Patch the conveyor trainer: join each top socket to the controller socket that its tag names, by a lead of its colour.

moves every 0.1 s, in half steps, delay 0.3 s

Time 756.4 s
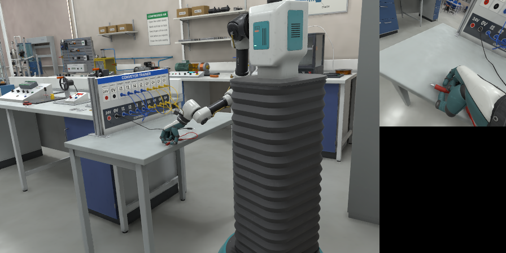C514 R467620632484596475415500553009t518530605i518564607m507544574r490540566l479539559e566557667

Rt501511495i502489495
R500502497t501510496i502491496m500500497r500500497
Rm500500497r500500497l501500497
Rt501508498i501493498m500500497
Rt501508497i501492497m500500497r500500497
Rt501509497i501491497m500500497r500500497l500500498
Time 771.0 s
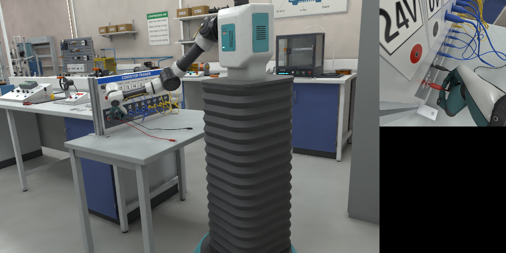C514 R385598695452587510557522579000t518536605i519554608m506544571r490540563l479540557e473540662

R499494502
R496494502t501508496i502492495m500500497r500501497l500501498
R492492504t501509496i502491495m500500497l500501498
R488492506t502511495i502489494l500501498
R484490507t502512493i502487492m500501498r499501498l500501498
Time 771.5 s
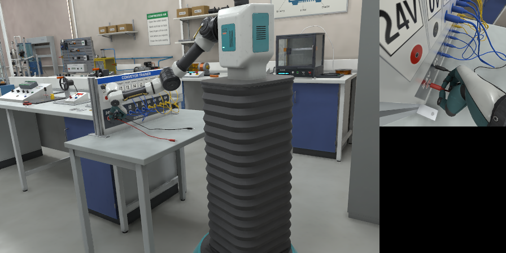C514 R385598695452587510557522579000t517536606i519554608m506544567r491540559l479540554e473540662

R481490508t502514492i502486491
R481490508t503516491i503484490r499501499
R485492506t503517490i504483489r500502499
R485490506500498503500
hold
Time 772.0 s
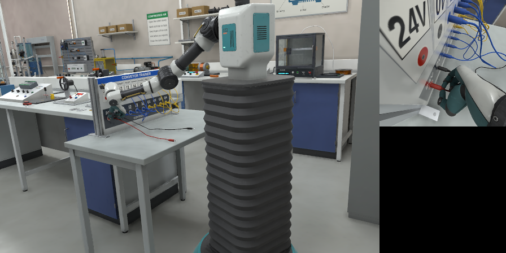C514 R383598696452587511558522579000t517537606i519555608m506545563r490542556l478542551e470538660

Ri504482488
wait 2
R489492504
R494494501
R500494497
R505496494
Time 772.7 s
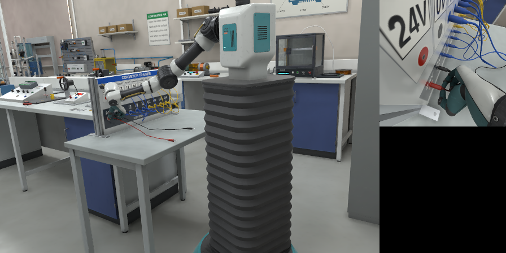C514 R383598696452587510558522579000t516537606i519555608m506545563r490543555l478542551e469537659

R505496494
hold
Rt502515491i503485490
Rt501510494i502489493m500500499
Rt501511494
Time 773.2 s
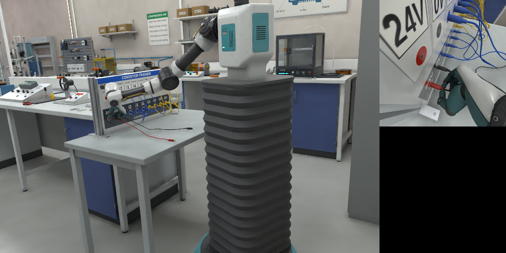C514 R383598696451587510557523579000t517538606i519553608m506545563r490543555l478542551e472539661

Rt501513493i502487492
Rt501514491i502485490
Rt502516490i503484489
Rt502517489i503483488
hold
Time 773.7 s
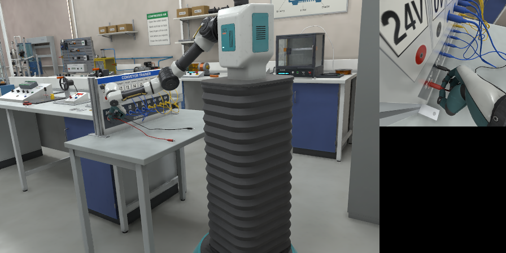C514 R383598696452587510557522579000t518538606i520553608m506545562r490543555l478542551e472539661

Rm500500501
Rt502516490i503484489r500500501
R504494498t501508495i502492494m500499504r500500503l501499502
R503494500t500498499i499504498m500498508r500496505l501498505
R503492500t499492501i498510499m500499507r500497508
R503490500t499491502i497510500m500500506l500499504
R506488499t499493501i497508500m500501505r500500504
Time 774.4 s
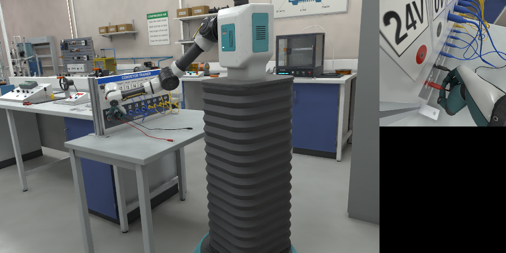C514 R383598696452587510557523579000t518538606i520553609m506545563r490543557l478541551e472539661

R508484499t500498499i499502500m500500504r500500502l500500502
R513476500t500500499r500500502l500500502
R518470497501498498500
R519468489505490494500i500499500
R523468478510484488500l501500501
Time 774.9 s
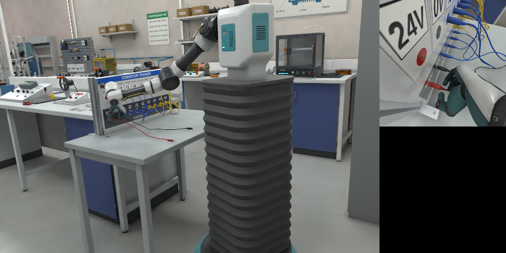C514 R383596696451587510557523579009t517530607i517565608m506544574r490540565l478540557e473539662

R531470461514476480500
R540470450513472477500
R546468450511470473500
R549470455507468472500
R545480457503468471500
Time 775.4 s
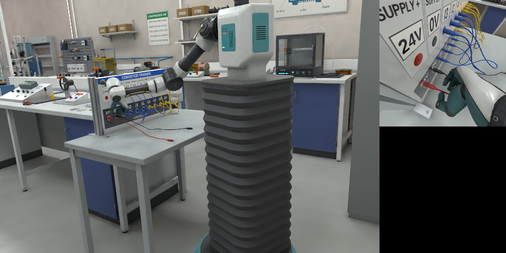C514 R388590692456589511551514585008t517530606i518564608m506543574r490540566l479539559e477541667

R543490460500468472500
R536500462496468473500
R529504470494466475500
R522502482496466476500
R517500488495464478500
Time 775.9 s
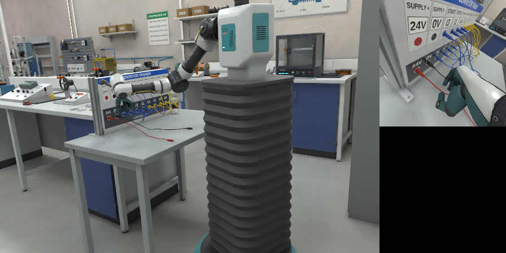C514 R399586681475596507528500596008t517530606i518564608m506543574r490540566l479540559e484544670

R513500490494464479500
R512502489492464478500
R510502488491464480500
R510502485492462481500
R508500483491462482500
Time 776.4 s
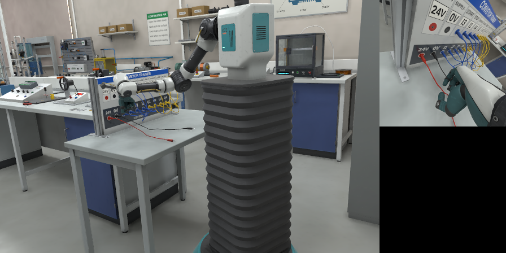C514 R405587677493600498500502600008t517530606i518564608m506543574r490540566l479540559e487544675

R511502480489462481500
R509502479488464483500
R510504478487464484500
R510504478488464486500
R512504479488462486500
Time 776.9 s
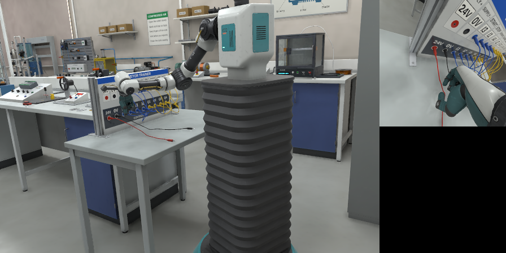C514 R408588673511599492471511595008t517530606i518564608m506543574r490540566l479540559e488542679

R512504479488462486500
R512504479487462484500
R513504477487462484500
R513502477487462487500
R513502477487462487500
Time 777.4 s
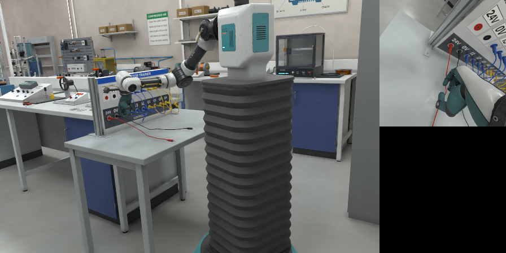C514 R411590668526596489446525580008t517530606i518564608m506543574r490540566l479540559e488539683

R514502476486462489500
R516502477486462489500
R516502477486462489500
R516502477485462490500
R516502474485462490500
